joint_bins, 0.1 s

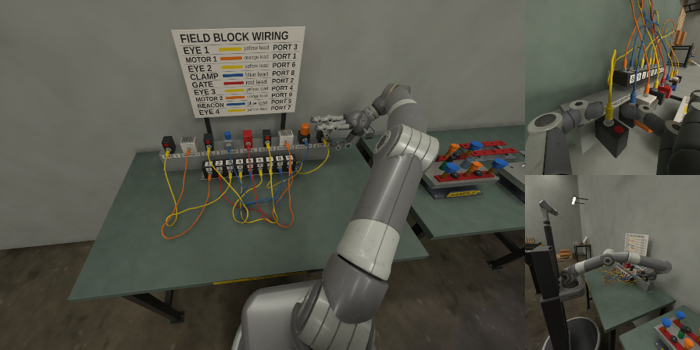R joints 41 57 14 47 -16 126 -164, 666 -230 141, 3 72 -69, 2 69 72, 25, tips 0 -25 158, 30 125 157, 0 23 160, -30 123 159. Torso joints 662. Base. Head -8 47. Camera 20 145 681, 67 -9 -73, -14 -99 0

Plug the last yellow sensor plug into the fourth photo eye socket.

138 114 140 149 123 112 138 83 128 128 128 128 128 128 128 128 129 128 128 128 129 128 128 128 128 128
